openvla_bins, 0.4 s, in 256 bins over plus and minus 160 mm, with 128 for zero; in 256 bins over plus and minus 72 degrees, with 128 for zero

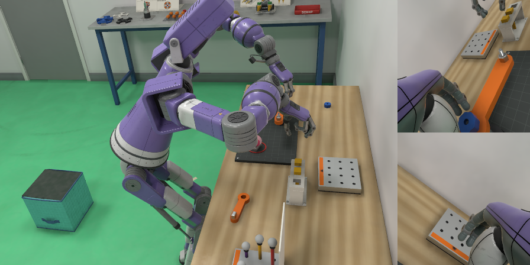R 356 1 1376, 11 83 55, 97 3 -25, 45, tips 15 17 125, 24 77 125, 6 77 126, -10 40 66. L 356 -165 1652, 11 81 57, -64 -38 67, 40, tips 15 -19 124, 24 -73 125, 6 -74 126, -10 -40 66. Base. Camera 970, -12 -83 -55

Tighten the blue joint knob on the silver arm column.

128 128 128 128 128 128 120 128 128 128 128 128 128 128 128 128 128 128 128 128 128 128 122 78 93 106 128 128 128 128 128 128 128 128 128 128 128 128 128 128 128
